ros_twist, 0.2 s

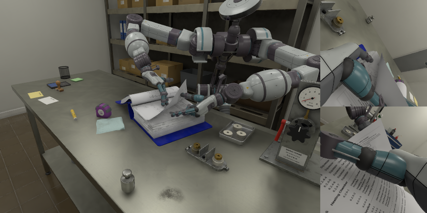R 494 -477 74, 25 7 -97, 82 52 25, 107, tips 155 3 40, 30 130 153, 6 131 154. L 628 -374 109, -42 -90 -14, -86 34 39, 83, tips 21 14 152, 30 -130 154, 8 -50 80. Camera 1464 -462 477, -91 0 -41, -1 100 1

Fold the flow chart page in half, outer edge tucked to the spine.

right_twist: {linear: {x: 0.000, y: 0.000, z: 0.000}, angular: {x: 0.00, y: 0.00, z: 0.00}}
right_gripper: {position: 0.107}
right_thumb: {thumb_x: 0.000, thumb_y: 0.000, thumb_z: 0.000}
right_index: {index_x: 0.000, index_y: 0.000, index_z: 0.000}
right_middle: {middle_x: 0.000, middle_y: 0.000, middle_z: 0.000}
left_twist: {linear: {x: -0.007, y: -0.025, z: -0.002}, angular: {x: -0.04, y: -0.02, z: -0.45}}
left_gripper: {position: 0.083}
left_thumb: {thumb_x: 0.000, thumb_y: 0.000, thumb_z: 0.000}
left_index: {index_x: 0.000, index_y: 0.000, index_z: 0.000}
left_middle: {middle_x: 0.000, middle_y: 0.000, middle_z: 0.000}
